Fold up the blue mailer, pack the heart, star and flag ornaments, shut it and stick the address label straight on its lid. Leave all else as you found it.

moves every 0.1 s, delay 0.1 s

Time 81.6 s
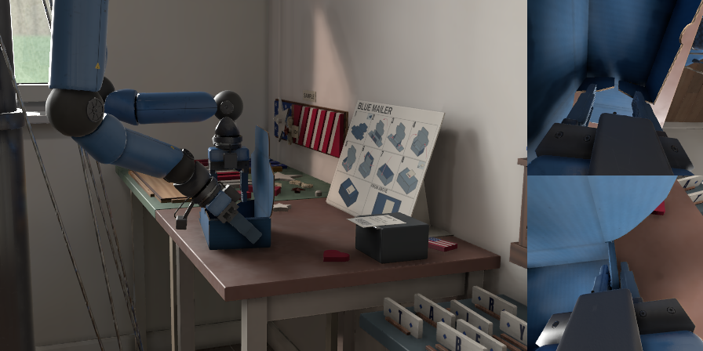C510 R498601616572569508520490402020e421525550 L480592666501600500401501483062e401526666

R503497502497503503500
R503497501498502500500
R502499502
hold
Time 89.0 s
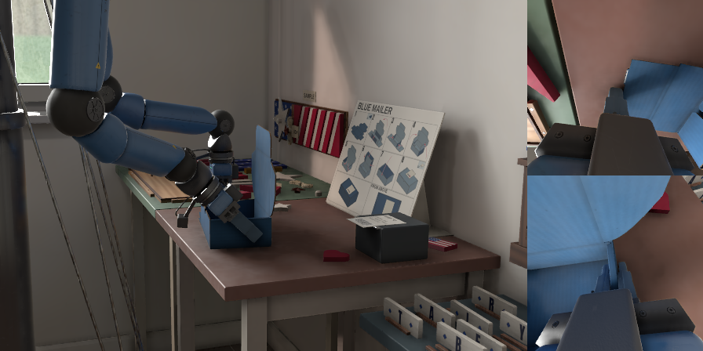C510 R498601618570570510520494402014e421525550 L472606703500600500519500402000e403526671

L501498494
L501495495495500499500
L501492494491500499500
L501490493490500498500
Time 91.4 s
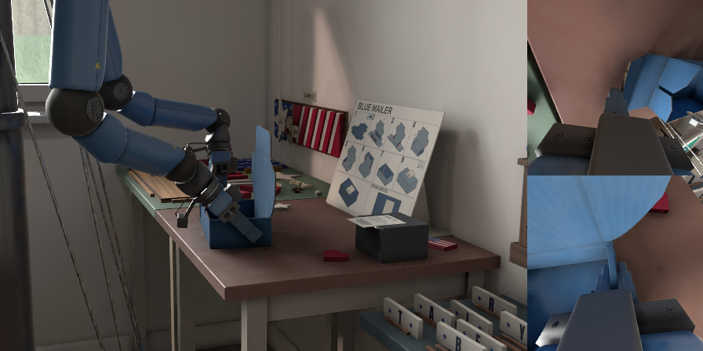C510 R498601617570570510520494402014e420525550 L474601698509589455516454412000e408525677

L501499496498500500500
hold
hold
L502491496505498498500
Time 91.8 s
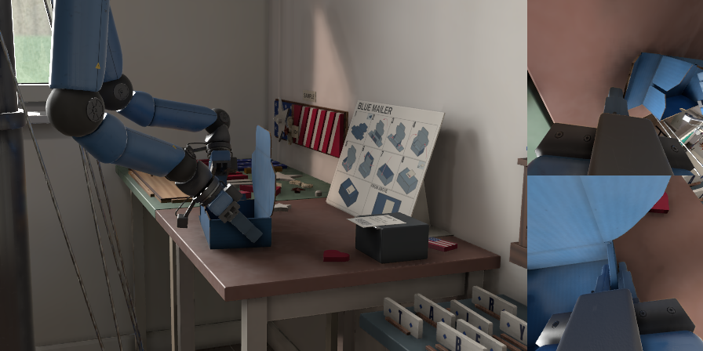C510 R498601617570570510520494402014e421525550 L474600696509588452516452414000e409525677

L503480491510497495540
L505473485514496492540
L508471481516495491540
L510473477516496490540
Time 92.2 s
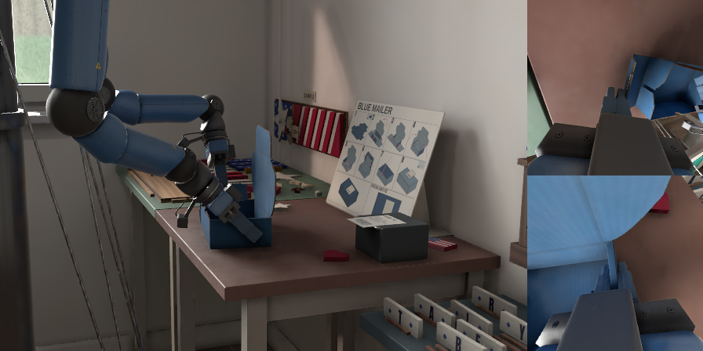C510 R498601617570570510520494402014e420525549 L475591692519593468517465408011e399526670

L512478474515496489532
L513485472515496488500
L513491470515497487500
L512497470514498487500
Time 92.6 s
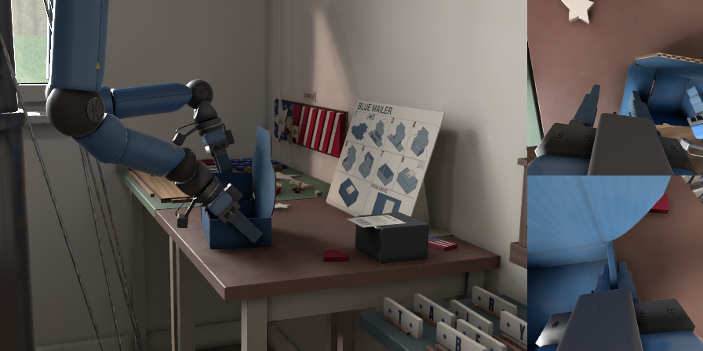C510 R498601617570570510520494402014e421525550 L480582680535593492518485403050e384526663

L511504472513499486500
L511513475512499484500
L512520479509500484500
L513529486507501487500
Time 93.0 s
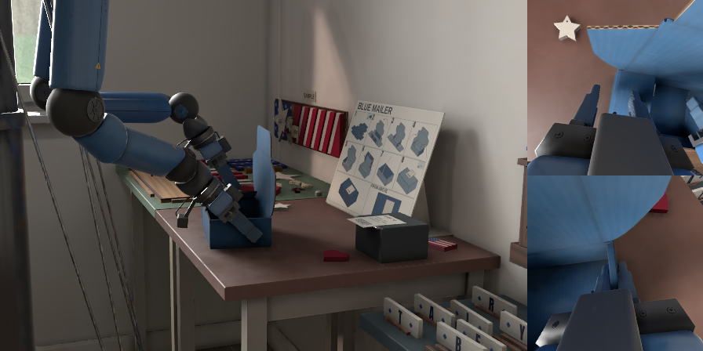C510 R498601617570570509519494402014e421525550 L484585668555583511519500402050e374524667

L513536493507501490500
L509530501507501495500
L503521508506500499460
L501513510504500500460
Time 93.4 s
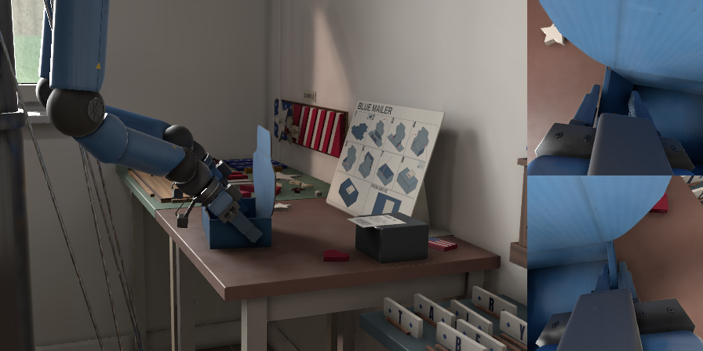C510 R498601617570570509519494402014e421525550 L488597666565574518518509402050e377525669

L500508509502500501460
L500504507
L500502504501500501460
hold
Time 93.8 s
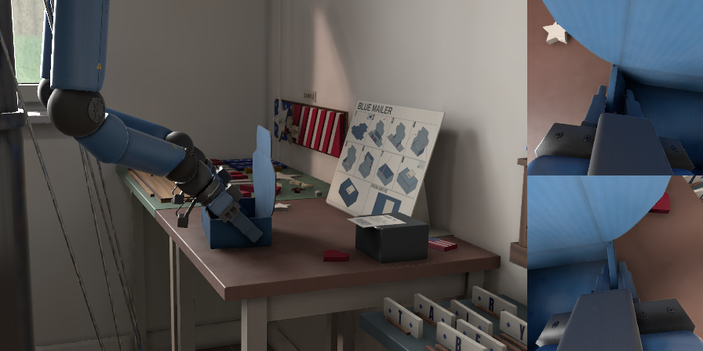C510 R498601618570570510520494402014e421525550 L488600669565574520518511402026e378525669

hold
L501503499
hold
hold
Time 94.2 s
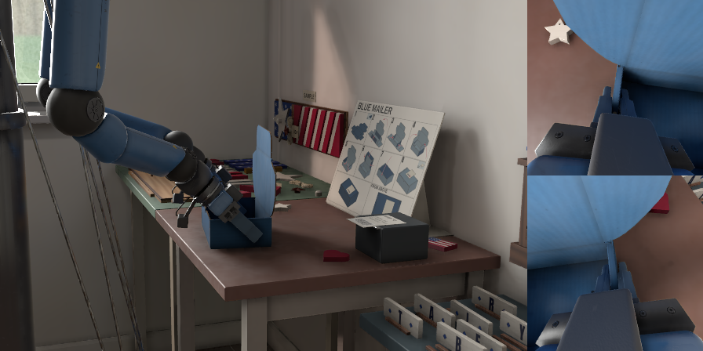C510 R498601618570570510520494402014e421525550 L488600670565574519517510402015e377525668

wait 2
L501503501502499500508
L500503503502499498500
L500505503503499497500
L501506503504499495500
